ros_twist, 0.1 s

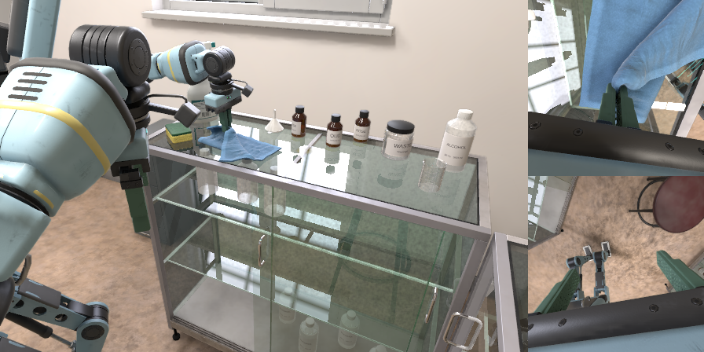R 360 -319 1148, 0 1 -100, 0 -100 -1, 110. L 598 246 1008, 7 6 -100, -81 -59 -9, 4. Camera 406 -809 1453, 25 83 -50, 96 -28 0

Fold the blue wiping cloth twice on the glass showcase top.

right_twist: {linear: {x: 0.000, y: 0.000, z: 0.000}, angular: {x: 0.00, y: 0.00, z: 0.00}}
right_gripper: {position: 0.110}
left_twist: {linear: {x: 0.010, y: 0.010, z: -0.022}, angular: {x: 0.00, y: 0.00, z: 0.00}}
left_gripper: {position: 0.000}
